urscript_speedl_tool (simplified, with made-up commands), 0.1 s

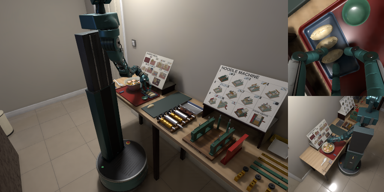R -7 789 1474, 21 94 -27, -89 29 34, 43, tips 0 -30 153, 26 15 152, -26 15 152. Base. Camera 836, -2 50 87, 100 5 0

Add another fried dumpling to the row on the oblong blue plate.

speedl(in_tool([0.072, -0.088, -0.009, -0.15, -0.29, -0.60]), a=5)
rq_move(165)
set_thumb([0.000, -0.010, 0.000])
set_index([0.000, 0.000, 0.000])
set_middle([-0.010, 0.005, 0.000])
set_base([0.000, 0.000, 0.00])
